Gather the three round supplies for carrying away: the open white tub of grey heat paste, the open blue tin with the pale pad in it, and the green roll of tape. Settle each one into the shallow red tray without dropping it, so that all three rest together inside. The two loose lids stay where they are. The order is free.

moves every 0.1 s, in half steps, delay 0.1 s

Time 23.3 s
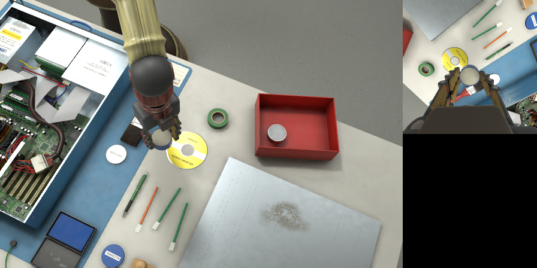C567 R481724349500600499416499446052e455607441

R599496538499520498500
R601494538500520500500
R601496538500520500500
R601496538499518498500
R598496536499518498500
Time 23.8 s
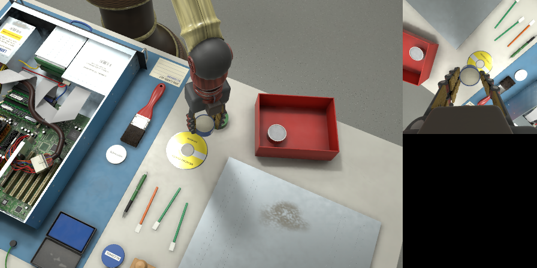C567 R509723359499600498407499463052e469607446

R598494536499520498500
R599496538501520498500
R599498538499520498500
R598500536500520500500
R598500536500520500500
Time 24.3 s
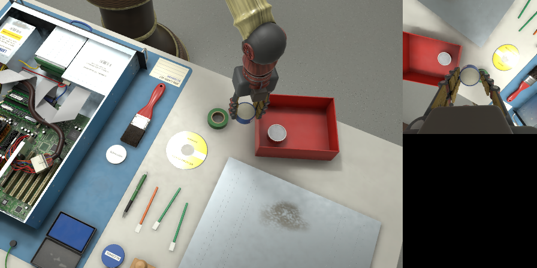C567 R536724368500600498402500480052e483611451

R596506537499520498500
R592512536499520498500
R581520533499518498500
R558528524499516498500
R533530516499512498500
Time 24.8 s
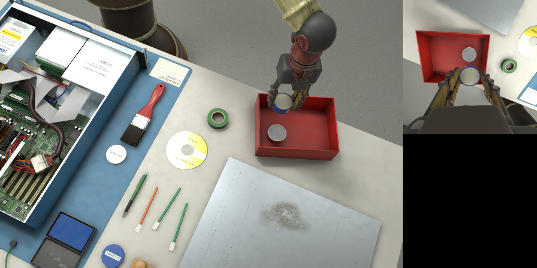C567 R561727377499600499400499498052e497624455

R512518507
hold
hold
R495494503
R495502503
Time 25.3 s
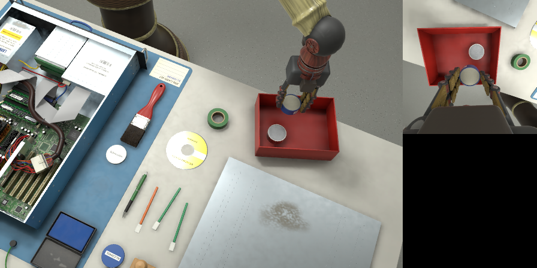C567 R566732379500600499400500503052e499629456

R493524504
R489550505
R487562505
R491560504
R495548503
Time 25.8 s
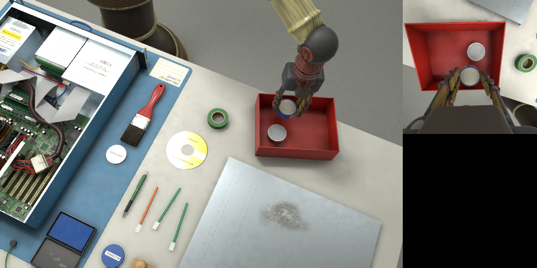C567 R565743379499600499400499503052e500637455

R495542505
R497528505
R497520503
R497506503
hold
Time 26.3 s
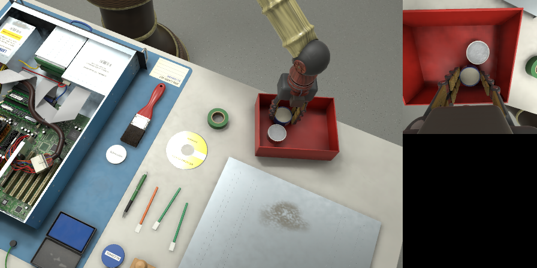C567 R565752379500600498400500503052e500643454

hold
hold
R495504503500500500515
hold
hold
hold
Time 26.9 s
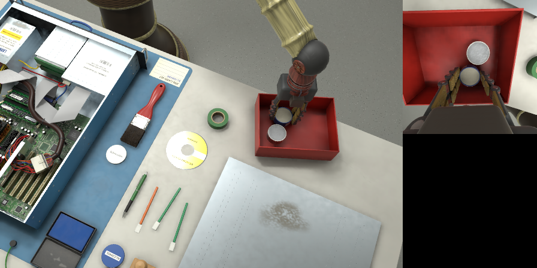C567 R565752379500600498400500503052e500643454

hold
hold
R495490505500500500500
hold
hold
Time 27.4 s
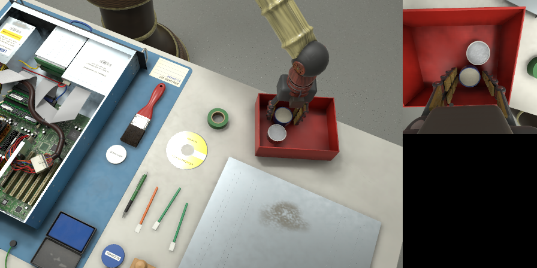C567 R565753379500600498400500503067e500643454

hold
hold
R495494503
hold
hold
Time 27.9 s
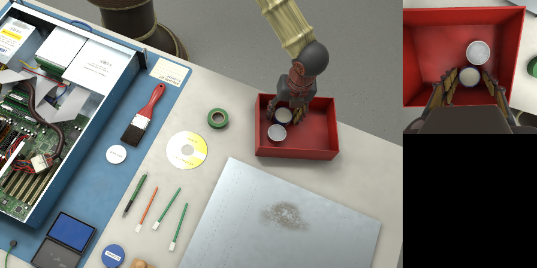C567 R565753379500600498400500503067e500643454

R497480503
R497460503
R497442503
R493436506
R486430504
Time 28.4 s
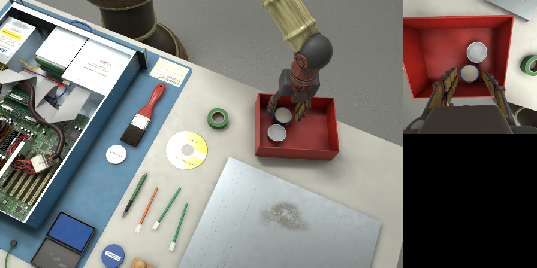C567 R565744380500600498400500503067e500635455

R477430500
R460438498
R446452500500500500517
R434466501496490501500
R430478502492480500500
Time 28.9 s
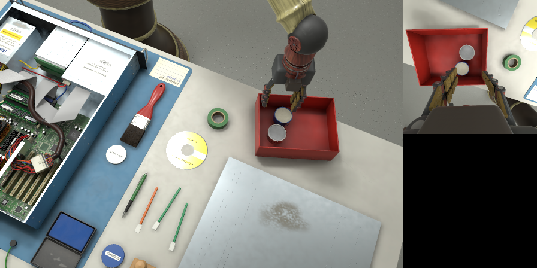C567 R555730379500600497400500501068e493616456

R426486501487474499500
R426492501485470500500
R426496501485468500500
R426500501485468498500
R425502499486468495500
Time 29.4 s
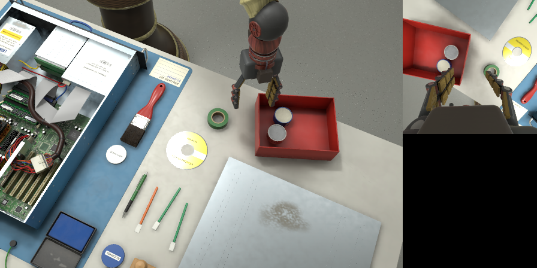C567 R536729378505599484403500474084e482600460

R423508499486468495500
R430516500487472497500
R438524502489478497500
R452530500495486497500
R465534501
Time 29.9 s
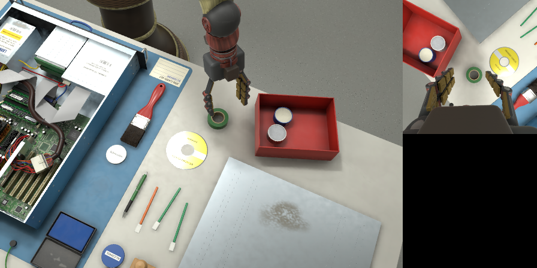C567 R520734378512596476412500453084e473594460

R479532499
R492526500
R496514501
hold
hold
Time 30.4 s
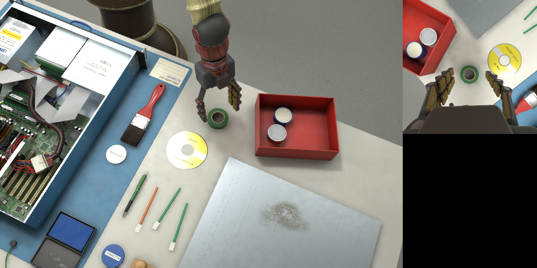C567 R517742377513597477412500452084e472598458

hold
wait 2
R496496501
R494496500
hold
hold
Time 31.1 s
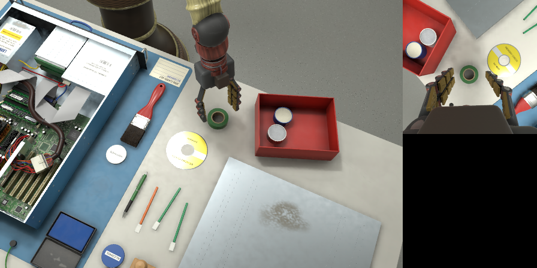C567 R516741377513596477412500452084e472598457

R498496501
hold
R499502502
R499520502
R497536503
R497542503
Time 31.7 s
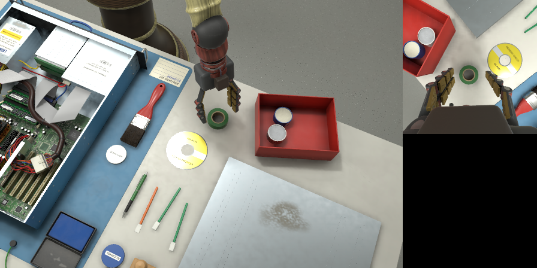C567 R516746377512597477412500452084e472602456

R499536502498500501489
R499528502
R497518503
R496506501499500498500
hold
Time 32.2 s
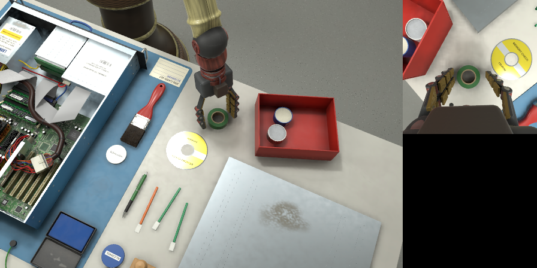C567 R516753377512596476412499452083e474606454

hold
R499496502500500500481
hold
hold
hold
